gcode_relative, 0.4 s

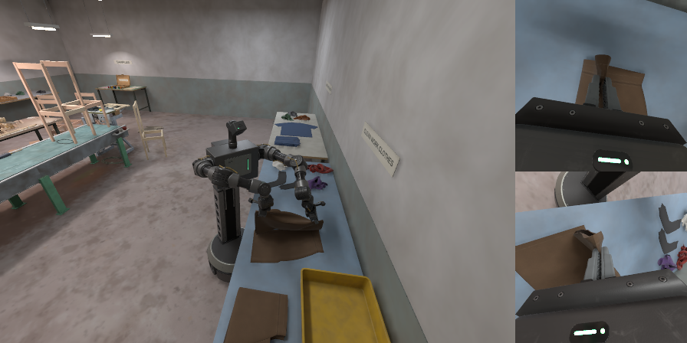R 484 -25 249, -51 22 -83, -65 54 54, 4. L 675 303 159, 14 42 -89, 81 -57 -14, 9. Base. Camera 1371 -638 1180, -72 47 -50, 54 84 2

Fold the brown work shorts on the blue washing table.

T1 G91 G1 X-8.3 Y-0.3 Z0.2 A0.0 B0.0 C0.0 S1.4
T2 G91 G1 X-8.4 Y-0.3 Z-0.2 A0.0 B0.0 C0.0 S7.7
M100 (base) 6.5 0.0 0.0
